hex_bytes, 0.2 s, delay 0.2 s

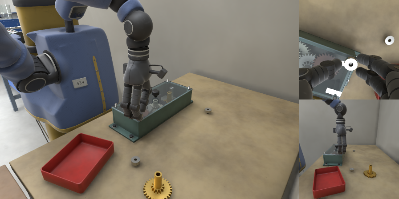R -33 356 572, -1 100 0, -41 -1 -91, 28, tips 0 -26 176, 15 25 178, -15 25 179. Base. Camera 1283, 0 48 88, 100 0 0

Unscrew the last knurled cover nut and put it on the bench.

80C8038047FB80DC7CCE3800800800800800800800800800800800800
